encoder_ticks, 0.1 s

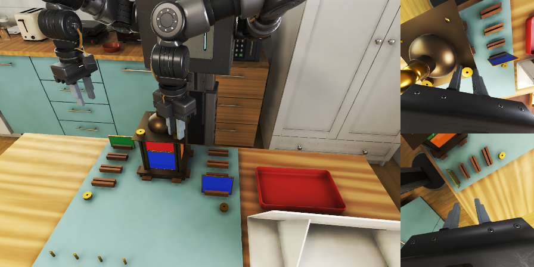R joints 128 32 -117 120 -70 25 96, 458 -232 242, 0 0 -100, 98 -21 0, 34. L joints 117 7 -113 99 -66 23 -26, 505 61 193, 0 0 -100, 46 89 0, 24. Torso joints 781. Base. Camera 1005 224 610, -77 -14 -63, -19 98 1
3503,2417,719,3410,1253,2329,3140,34,3375,2126,761,3170,1292,2314,1752,24,781,0,0,2048

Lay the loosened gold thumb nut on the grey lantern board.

3496,2419,732,3411,1241,2327,3454,34,3354,2135,798,3164,1249,2300,2057,15,780,0,0,2048
